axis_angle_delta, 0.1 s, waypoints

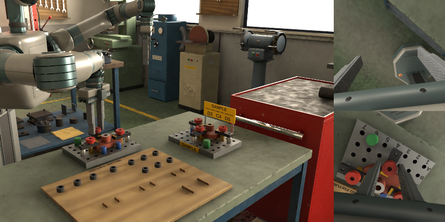R 398 -199 83, -1 0 -100, 44 90 0, 41. L 556 260 273, 0 0 -100, 0 -100 0, 128. Base. Camera 684 -1390 540, -2 95 -31, 100 2 1

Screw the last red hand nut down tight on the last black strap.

right position: 0.0 0.0 0.0; rotation: 0.00 -0.01 1.00 34.5
base: -0.1 0.0 0.0
